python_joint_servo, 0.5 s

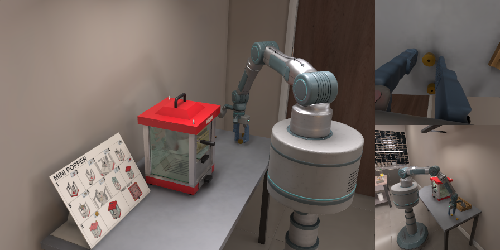R joints 33 77 69 1 34 55, 573 -354 26, 0 1 -100, 100 1 0, 44. Torso joints 310. Base. Camera -487 1380 959, 59 -71 -39, -77 -64 0
arm.servo_j([0.581, 1.350, 1.203, 0.014, 0.591, 0.968])
arm.gripper.move(0.044)
torso.move(0.310)
base.move(0.000, 0.000, 0.000)

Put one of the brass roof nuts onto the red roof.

arm.servo_j([0.585, 1.363, 1.206, 0.014, 0.573, 0.964])
